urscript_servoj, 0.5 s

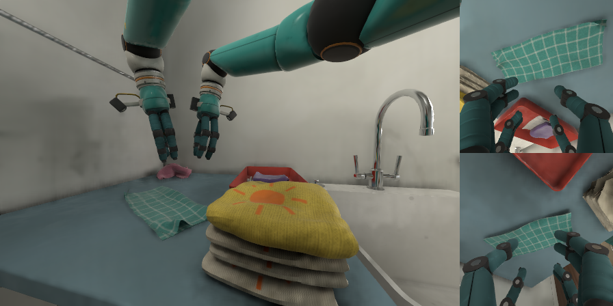R joints 118 17 -64 33 96 -97 -161, 607 52 140, -5 18 -98, -92 -40 -3, 57, tips 0 -38 146, 12 37 147, -12 36 147. L joints 144 -16 126 86 -96 -90 168, 570 128 140, 10 -16 -98, 91 40 3, 58, tips 0 38 145, 12 -37 147, -12 -37 147. Torso joints 432. Base. Head -3 3. Camera 194 -5 156, 100 -5 -5, -5 -100 0
servoj([2.0675, 0.2983, -1.1168, 0.5722, 1.6688, -1.6876, -2.8093]) # right
rq_move(139) # right
set_thumb([0.000, -0.038, 0.146]) # right
set_index([0.012, 0.037, 0.147]) # right
set_middle([-0.012, 0.036, 0.147]) # right
servoj([2.5183, -0.2851, 2.1961, 1.4952, -1.6739, -1.5636, 2.9296]) # left
rq_move(139) # left
set_thumb([0.000, 0.038, 0.145]) # left
set_index([0.012, -0.037, 0.147]) # left
set_middle([-0.012, -0.037, 0.147]) # left
set_torso([0.432])
set_base([0.000, 0.000, 0.0000])
set_head([-0.0510, 0.0496])

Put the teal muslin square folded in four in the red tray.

servoj([2.0681, 0.2974, -1.1167, 0.5741, 1.6684, -1.6863, -2.8064]) # right
rq_move(138) # right
set_thumb([0.000, -0.038, 0.145]) # right
set_index([0.012, 0.036, 0.147]) # right
servoj([2.5185, -0.2846, 2.1956, 1.4979, -1.6747, -1.5638, 2.9265]) # left
rq_move(137) # left
set_thumb([0.000, 0.037, 0.145]) # left
set_middle([-0.012, -0.037, 0.146]) # left
set_base([0.037, -0.062, 0.1951])
set_head([-0.0491, 0.0515])
